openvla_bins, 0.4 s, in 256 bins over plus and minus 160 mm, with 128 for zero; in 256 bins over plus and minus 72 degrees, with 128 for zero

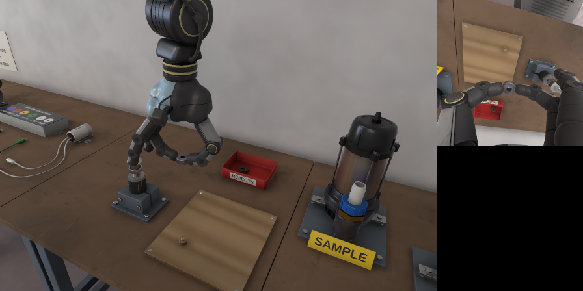R -76 30 602, -5 86 51, -95 -20 24, 21, tips 0 -25 157, 30 96 176, 0 19 159, -30 94 176. Camera 1274, 3 -87 -50

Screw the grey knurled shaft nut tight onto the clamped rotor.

86 84 132 129 83 102 10 128 128 128 128 128 128 128 128 128 128 128 128
